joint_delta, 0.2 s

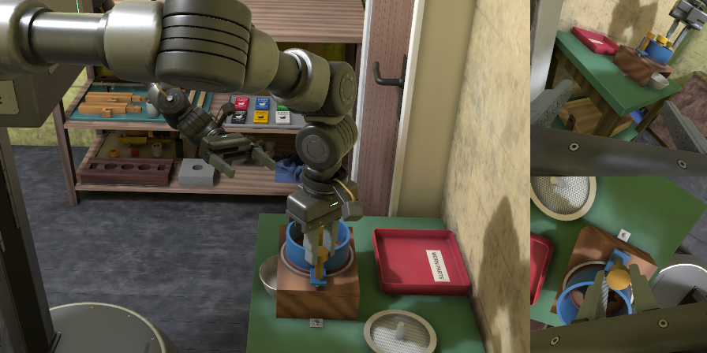R joints 99 23 -127 84 -58 12 22, 580 -242 137, 0 0 -100, -77 -64 0, 27. L joints 2 43 -52 102 8 12 -138, 444 145 61, 67 -74 -9, -71 -67 22, 110. Torso joints 705. Camera 525 -1077 793, -3 85 -52, 100 4 0

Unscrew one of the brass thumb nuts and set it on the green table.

R504497491502507503185473 L500500500501500500500500
